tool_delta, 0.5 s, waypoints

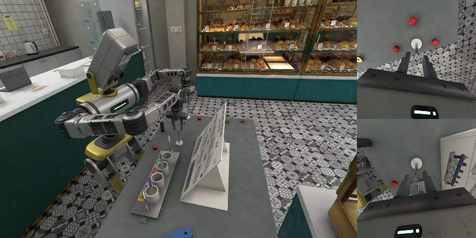R -34 564 826, 0 100 0, 96 0 -27, 32. L 26 549 1119, 0 100 0, -70 0 72, 32. Base. Camera 1529, -3 52 85, 100 6 0

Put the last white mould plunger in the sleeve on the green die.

R500500533500500500500 L500500500 B500500500
